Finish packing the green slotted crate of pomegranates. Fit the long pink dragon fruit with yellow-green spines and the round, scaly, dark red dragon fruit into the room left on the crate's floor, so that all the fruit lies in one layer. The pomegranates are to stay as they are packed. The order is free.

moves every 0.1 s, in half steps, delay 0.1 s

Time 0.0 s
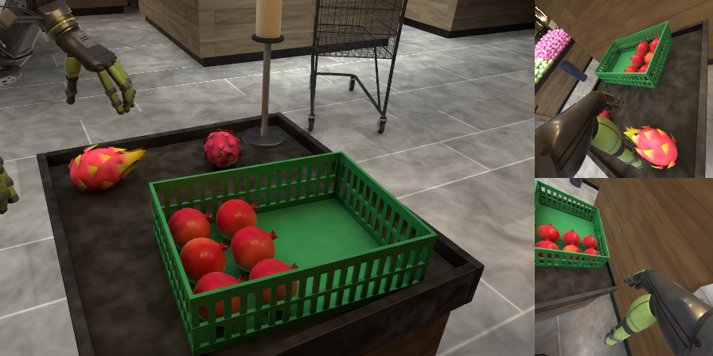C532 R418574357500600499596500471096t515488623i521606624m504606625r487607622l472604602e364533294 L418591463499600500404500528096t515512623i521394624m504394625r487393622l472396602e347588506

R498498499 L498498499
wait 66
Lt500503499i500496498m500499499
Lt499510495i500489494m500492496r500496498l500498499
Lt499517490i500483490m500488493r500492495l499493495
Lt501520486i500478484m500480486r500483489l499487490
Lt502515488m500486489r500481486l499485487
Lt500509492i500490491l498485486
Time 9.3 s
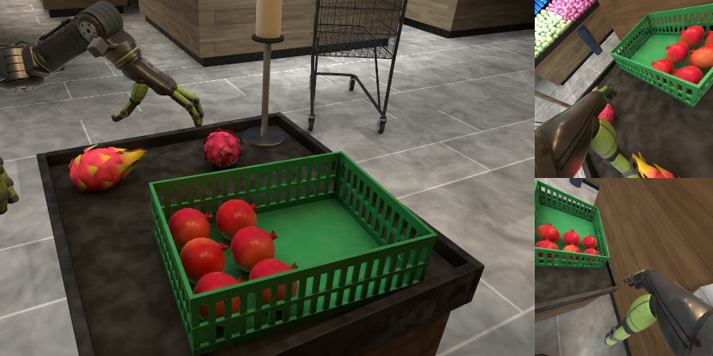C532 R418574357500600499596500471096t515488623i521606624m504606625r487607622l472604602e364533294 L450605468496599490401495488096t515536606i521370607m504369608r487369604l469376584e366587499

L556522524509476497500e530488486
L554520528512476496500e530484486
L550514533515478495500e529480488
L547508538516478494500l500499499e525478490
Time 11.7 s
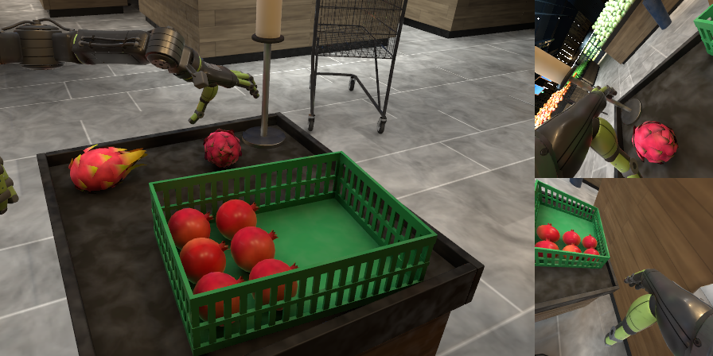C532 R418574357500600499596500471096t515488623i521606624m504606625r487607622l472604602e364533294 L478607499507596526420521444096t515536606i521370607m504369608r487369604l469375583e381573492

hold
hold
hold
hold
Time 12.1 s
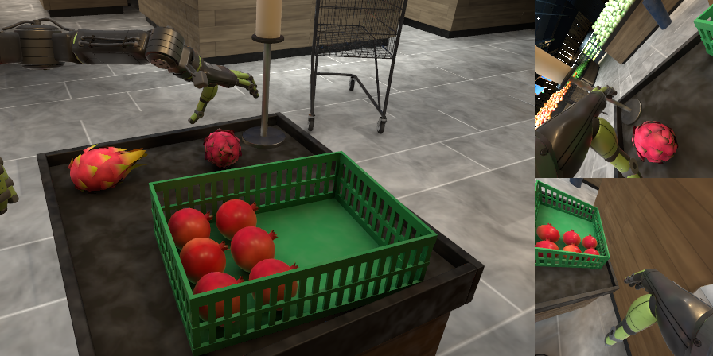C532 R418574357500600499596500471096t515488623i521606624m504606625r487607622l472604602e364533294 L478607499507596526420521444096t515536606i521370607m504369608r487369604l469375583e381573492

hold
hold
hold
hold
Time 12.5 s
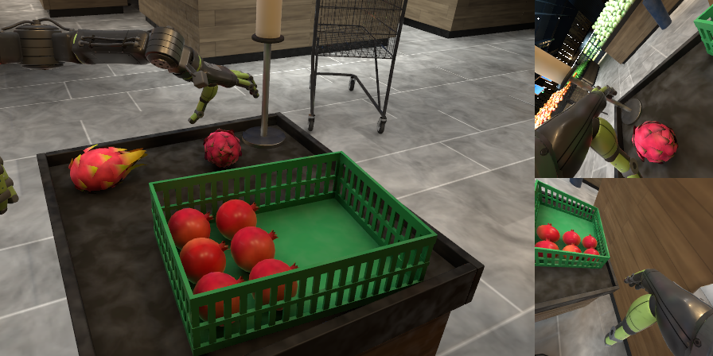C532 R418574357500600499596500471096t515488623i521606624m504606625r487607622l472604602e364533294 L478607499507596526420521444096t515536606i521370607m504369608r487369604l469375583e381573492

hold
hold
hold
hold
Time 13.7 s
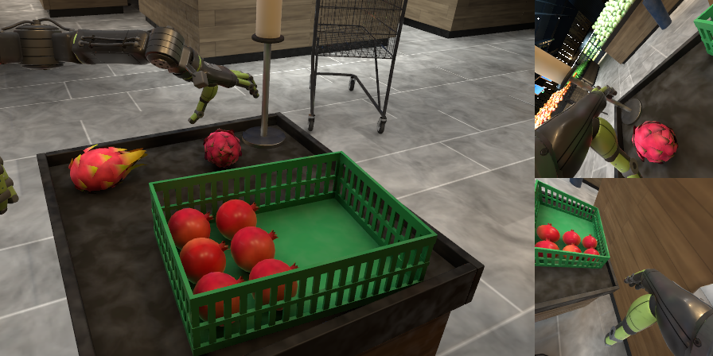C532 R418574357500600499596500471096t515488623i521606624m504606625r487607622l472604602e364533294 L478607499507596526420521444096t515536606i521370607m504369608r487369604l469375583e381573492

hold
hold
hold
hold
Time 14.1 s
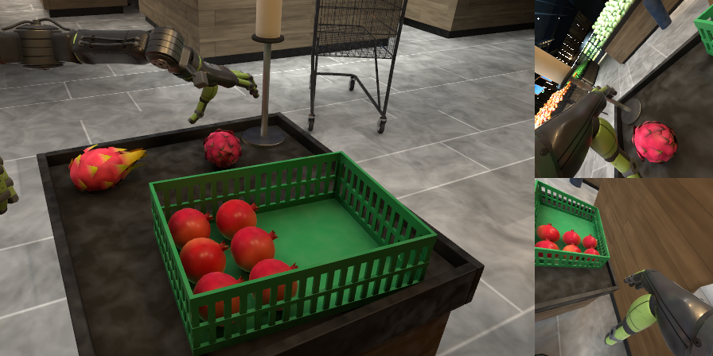C532 R418574357500600499596500471096t515488623i521606624m504606625r487607622l472604602e364533294 L478607499507596526420521444096t515536606i521370607m504369608r487369604l469375583e381573492

L497524498t500494506i500509508m500510508r500509508l502508509
L496554500t500488510i500512510m500512510r500512510l503510511
L494578501i500512509m500512509r500511509l502510511
L494582501t500492506i500506504m500505504r500507505l501504504
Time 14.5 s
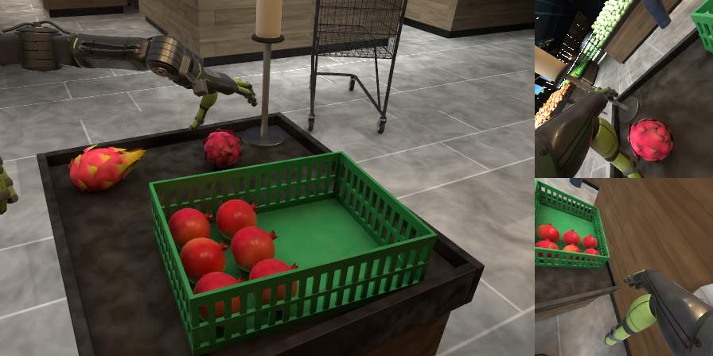C532 R418574357500600499596500471096t515488623i521606624m504606625r487607622l472604602e364533294 L478615499506596526420521444096t515529613i521379615m504379616r487378612l471383592e380576492

L494574498t501495504i500505504m500505504r500505503l500505504
L497558498t500496502i500504503m500504503r500504503
L498544499t500498502i500501500m500501500l500503502
L498534499t500498500i500506502m500504501
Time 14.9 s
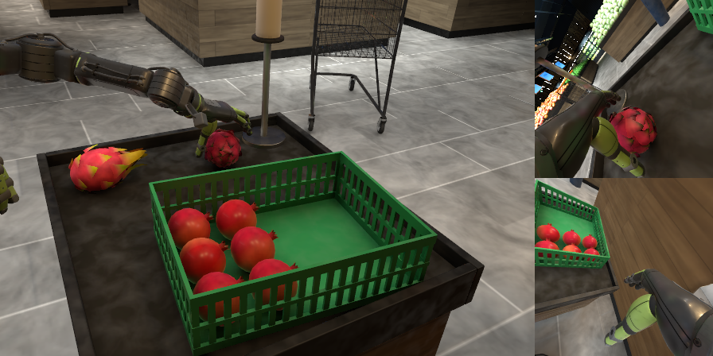C532 R418574357500600499596500471096t515488623i521606624m504606625r487607622l472604602e364533294 L478631499507596526420521444096t515521618i521386619m504385621r487385617l472389597e380581491

L497518498t500504498i500501501m500501501
L497504498t500499500i500499500m500499500
Lt500489504i500503501m500502501
Lt500497501i501500500m500501500
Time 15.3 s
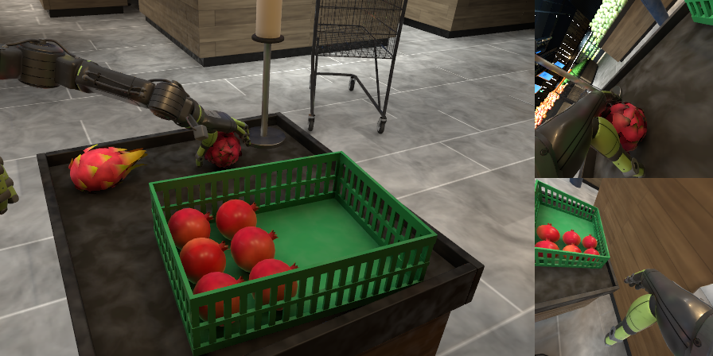C532 R418574357500600499596500471096t515488623i521606624m504606625r487607622l472604602e364533294 L478635499507596526420521444096t515521618i521386620m504385621r487385617l472389597e380582491

Lt500496501i500504502m500503501
Lt500505498i500498499m500499500
hold
Lt500499502i500503502m500504503r500505503l500506504
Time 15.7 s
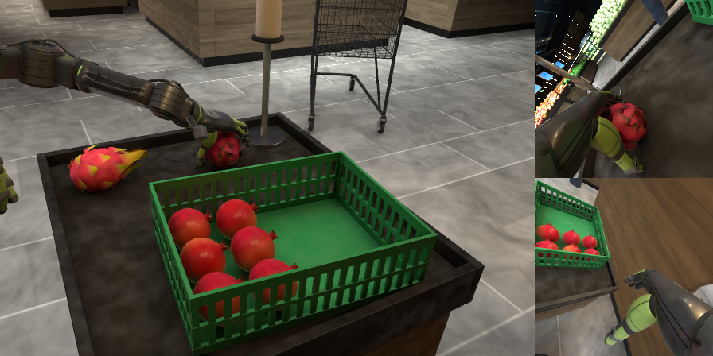C532 R418574357500600499596500471096t515488623i521606624m504606625r487607622l472604602e364533294 L478635499507596526420521444096t515517619i521389621m504387621r487385617l472389597e380582491

Li500502502
Lt500495503i500503502m500505503r500506503l500505504
Lt500494503i500505503m500505502r500506502l500504503
L498496499t500493502m500505501r500505501
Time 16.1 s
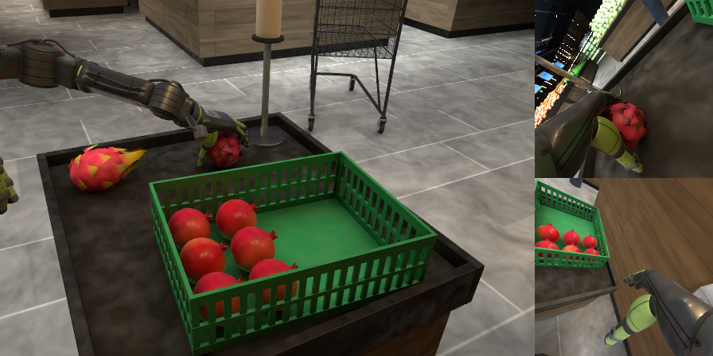C532 R418574357500600499596500471096t515488623i521606624m504606625r487607622l472604602e364533294 L478635499507596526420521444096t515515622i521390622m504391624r487391620l472394601e380582491

Lt500495502i500505503m500505501r500504501
Lt500497501i500504501m500505500r500506500
Li500501500m500505500r500506500
Lt500503499i500498499m500505500r500505500
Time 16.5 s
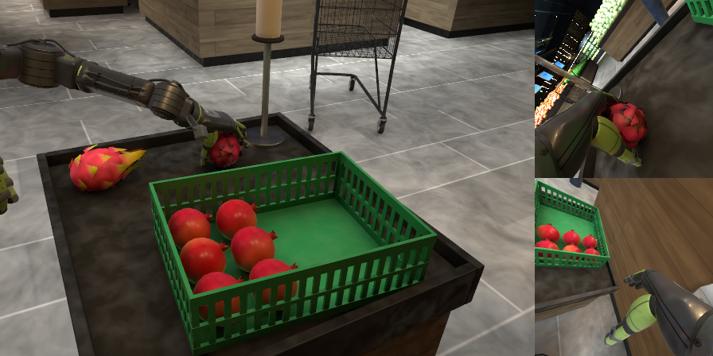C532 R418574357500600499596500471096t515488623i521606624m504606625r487607622l472604602e364533294 L478634499507596526420521444096t515510624i521396625m504398625r488398621l472397603e380582491

Li500497499m500505500r500506500
L497498498500502500500m500505500r500506500
Lm500505500r500506500l500497498
L497496501500500500500m500505500r500506500
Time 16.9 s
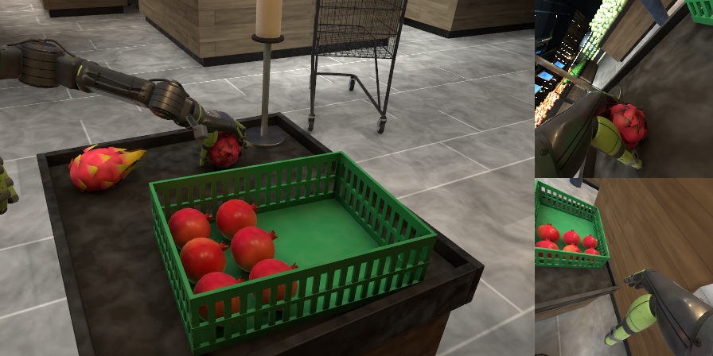C532 R418574357500600499596500471096t515488623i521606624m504606625r487607622l472604602e364533294 L478634499507596526419521444096t515513623i521395624m504404625r488405621l472397603e380582491

Lm500505500r500501500
Lm500505500l500498499
Lm500505500
Lt500488503i500507502m500503500r500501500
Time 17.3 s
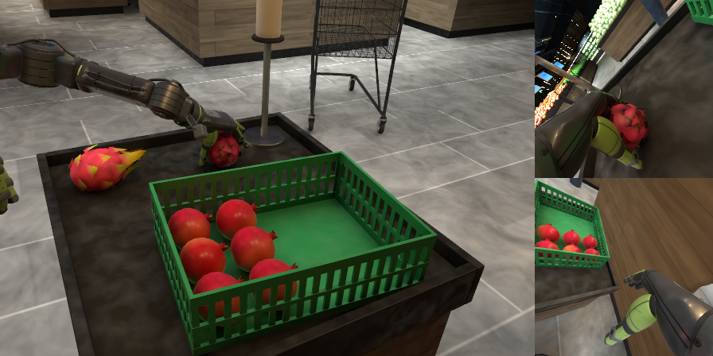C532 R418574357500600499596500471096t515488623i521606624m504606625r487607622l472604602e364533294 L478634499507596526420521444096t515513623i521395624m504408625r488406621l471393601e380582491

Lt501472505i500515504m500507500r500503501l501502502
Lt501457503i499522504m500511499r500504501l501504502
Lm500513499r500502500
Lt501460501i499521502m500517498r500506500l500503502
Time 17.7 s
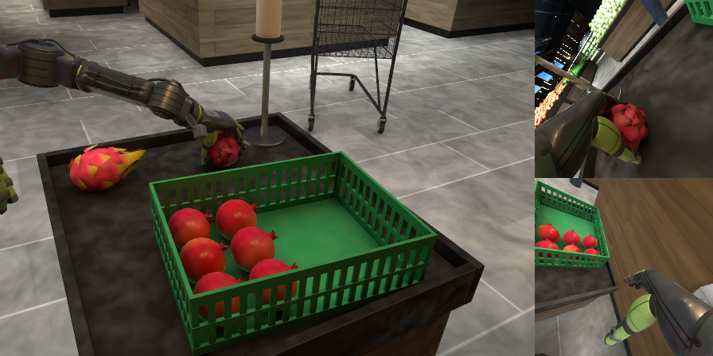C532 R418574357500600499596500471096t515488623i521606624m504606625r487607622l472604602e364533294 L478634499507596526419520444082t515503625i521403627m504409625r487408622l473398603e380582491

Li500517501m500518497r500507500l499503502
Li500514501r500508500l499503502
hold
hold
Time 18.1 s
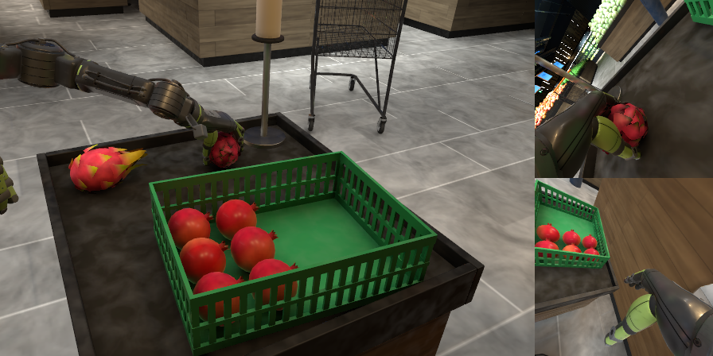C532 R418574357500600499596500471096t515488623i521606624m504606625r487607622l472604602e364533294 L478634499506596526419520444076t516501626i520410627m503410625r487409622l472402606e380582491

Lt499464500i500510501r501508500l500503501
hold
hold
L500496500t498464500m501518497l501503501
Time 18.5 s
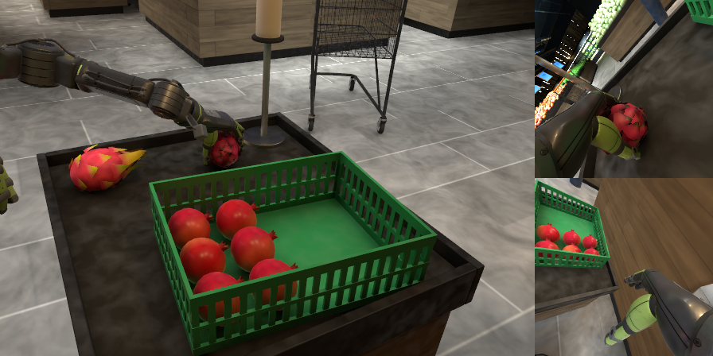C532 R418574357500600499596500471096t515488623i521606624m504606625r487607622l472604602e364533294 L478634499506596526419520444076t516501626i520410627m503411625r487410622l472406607e380582491

hold
hold
hold
Lt496464500m501517498
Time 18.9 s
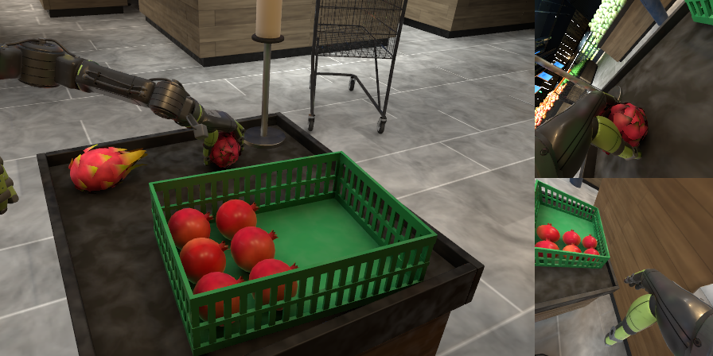C532 R418574357500600499596500471096t515488623i521606624m504606625r487607622l472604602e364533294 L478634499506596526419520444076t517502626i520410627m504411625r487410622l472407608e380582491

hold
hold
hold
Lt495464500i501510501
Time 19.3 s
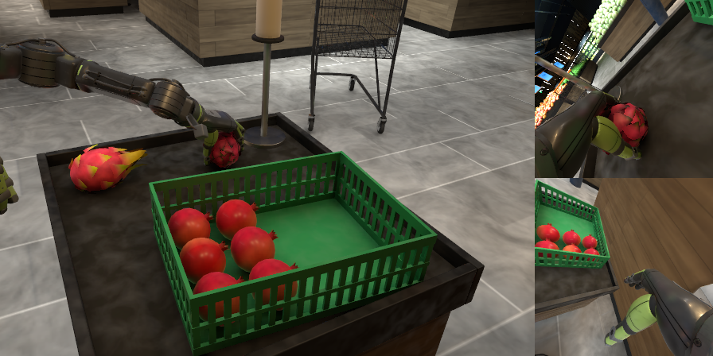C532 R418574357500600499596500471096t515488623i521606624m504606625r487607622l472604602e364533294 L478634499506596526420520444076t516502626i520410627m504411625r487410622l472407608e380582491

hold
hold
hold
hold
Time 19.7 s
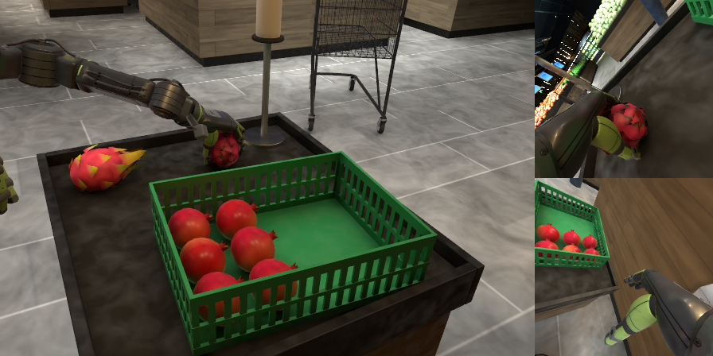C532 R418574357500600499596500471096t515488623i521606624m504606625r487607622l472604602e364533294 L478634499506596526420520444076t516502625i521410627m504411625r488410622l472407608e380582491

Lt494464500i500509501
hold
L498498499
hold
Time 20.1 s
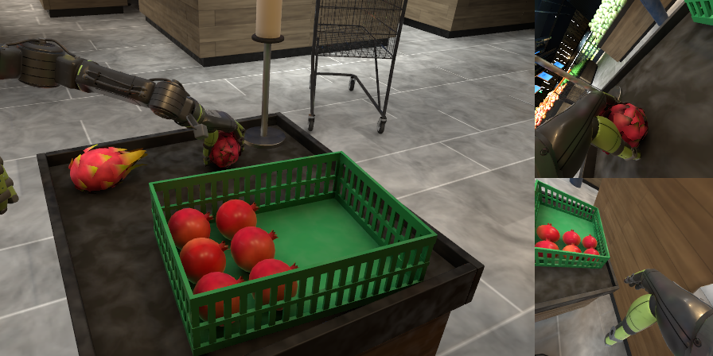C532 R418574357500600499596500471096t515488623i521606624m504606625r487607622l472604602e364533294 L478634499507596526420520444077t515502625i521410627m504411625r488410622l472407608e380582491

hold
hold
hold
hold
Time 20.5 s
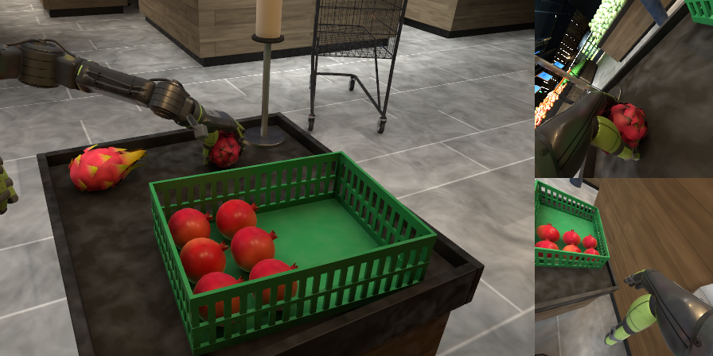C532 R418574357500600499596500471096t515488623i521606624m504606625r487607622l472604602e364533294 L478634499506596526420520444077t514502625i521410627m504411625r488410622l472407608e380582491

hold
hold
hold
hold
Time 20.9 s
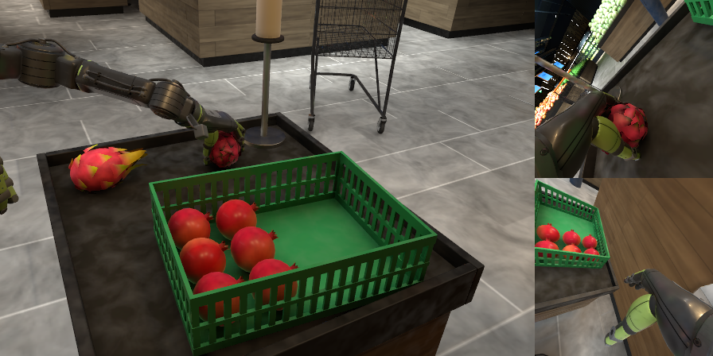C532 R418574357500600499596500471096t515488623i521606624m504606625r487607622l472604602e364533294 L478634499506596526420520444077t514502625i521410627m504411625r488410622l472407608e380582491

hold
L498476499
L498454499
L498424499501504498500
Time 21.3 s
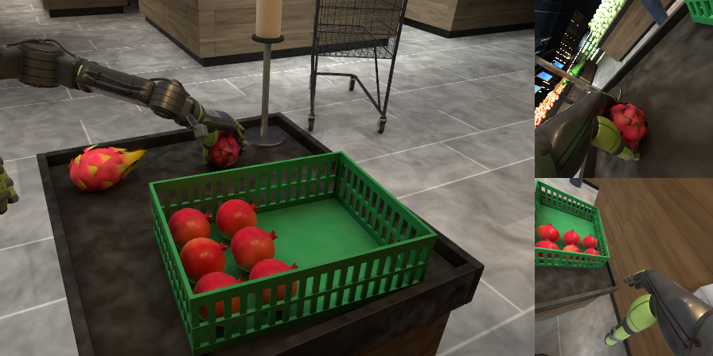C532 R418574357500600499596500471096t515488623i521606624m504606625r487607622l472604602e364533294 L478632499506596526419520444077t514502625i521410627m504411625r488410622l472407608e380581491

L499402494501508498500t496465500i500509501
L503390488502512497500e497464512
L508390481504518498500e500466507
L512396470504520498500e508476498
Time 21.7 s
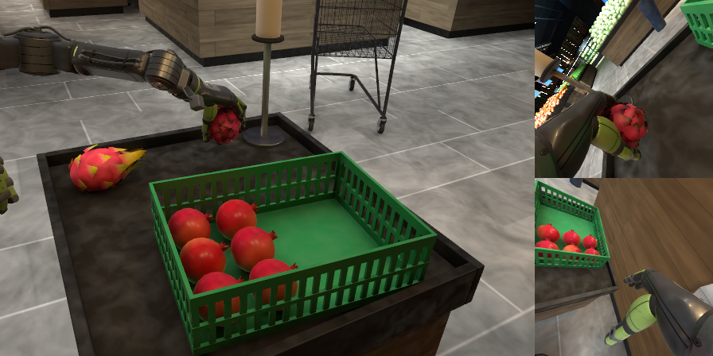C532 R418574357500600499596500471096t515488623i521606624m504606625r487607622l472604602e364533293 L479613498510596527416522450077t515502625i521409628m504411625r488410622l472407608e379574494

L518404457504522498500e516482489
L527416439504524498500e526486479
L533428431503526495500e532488473
L538446420503528495500e533494467
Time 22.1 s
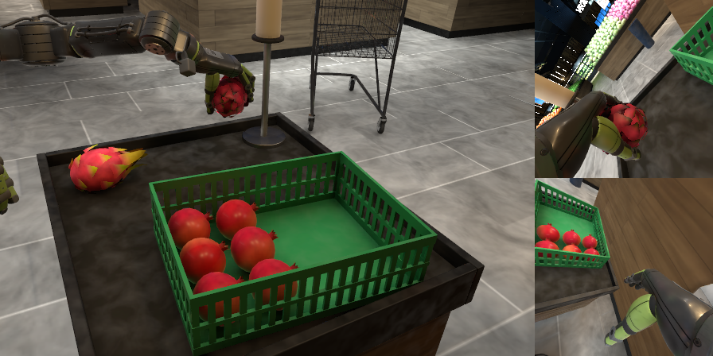C532 R418574357500600499596500471096t515488623i521606624m504606625r487607622l472604602e364533293 L484594488516595527409524466077t515502625i521409628m504411625r488410622l472407608e384570490

L539462413503528495500e538500460
L543476408503528495500e541498455
L544488407503528495500
L544492407503528495500
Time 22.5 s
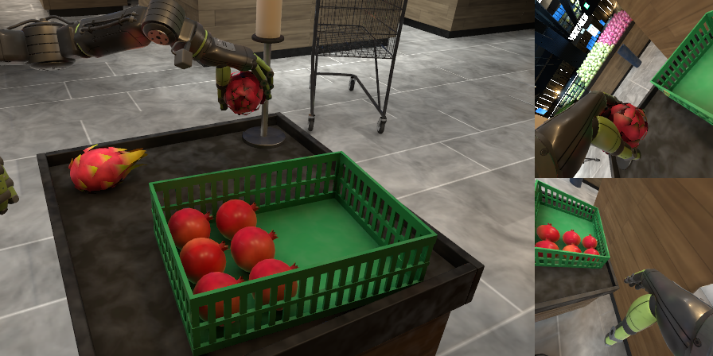C532 R418574357500600499596500471096t515488623i521606624m504606625r487607622l472604602e364533294 L494588469524594525405528487077t515502625i521409628m504411625r488410622l472407608e392570481

L543494408503528495500
L543494408502526494500
L544494407502526494500
L544494407502524494500
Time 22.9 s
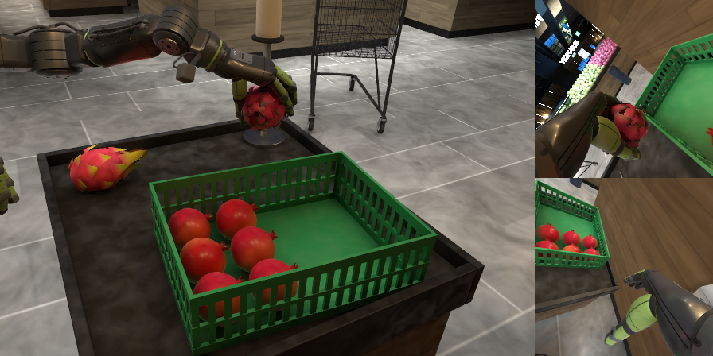C532 R418574357500600499596500471096t515488623i521606624m504606625r487607622l472604602e364533294 L505588449532593521405531507077t515502625i521409628m504411625r488410622l472407608e400570469

L544496407502522494500
L543500408500520496500
L541502415500518496500t496466501i500508501m500517499r500509501
L534508429500514496500
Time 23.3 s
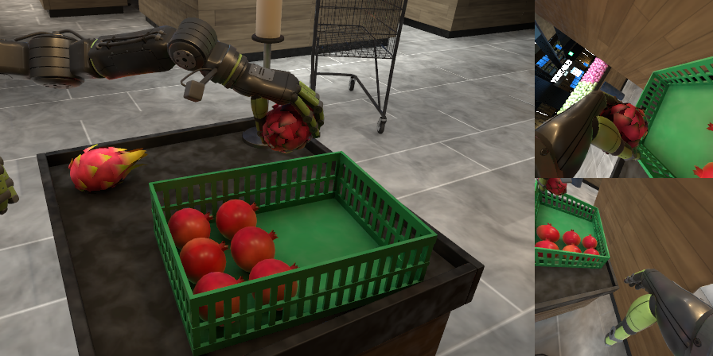C532 R418574357500600499596500471096t515488623i521606624m504606625r487607622l472604602e364533294 L516589430537591516408533523077t515502625i521409628m504411625r488410622l472407608e406568451

L524512449500508496500
L510506473501504498500r500507500l502501500
hold
hold
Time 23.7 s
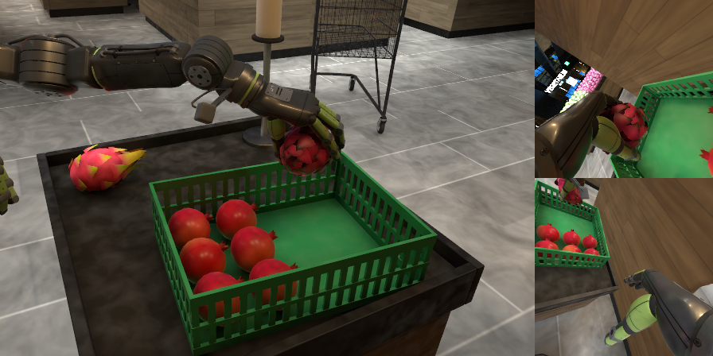C532 R418574357500600499596500471096t515488623i521606624m504606625r487607622l472604602e364533294 L521592420539591514410534528078t514503625i521409627m504411626r487410622l472408608e408566442

hold
hold
hold
L492494497
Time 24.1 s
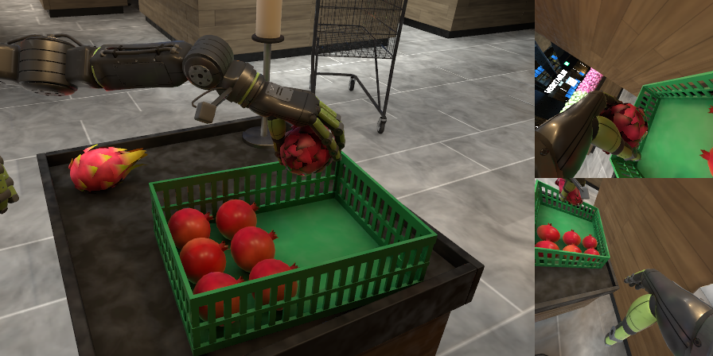C532 R418574357500600499596500471096t515488623i521606624m504606625r487607622l472604602e364533294 L521592421539591514410535528078t514503625i521409627m504411626r487410622l472408608e408566442

hold
L494494498
hold
hold
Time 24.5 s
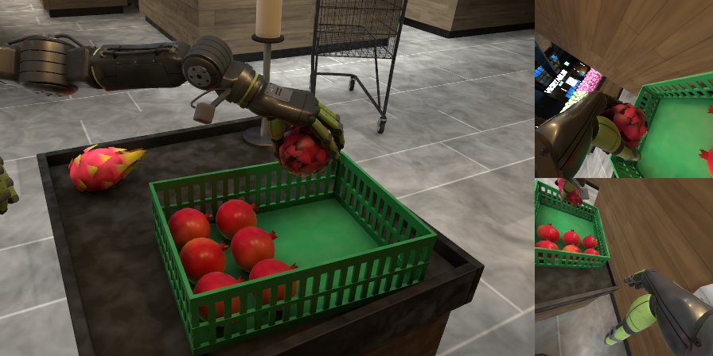C532 R418574357500600499596500471096t515488623i521606624m504606625r487607622l472604602e364533294 L521592420539591514410535528078t514503625i521409627m504411626r487410622l472408608e408567442

hold
L494494498
hold
hold
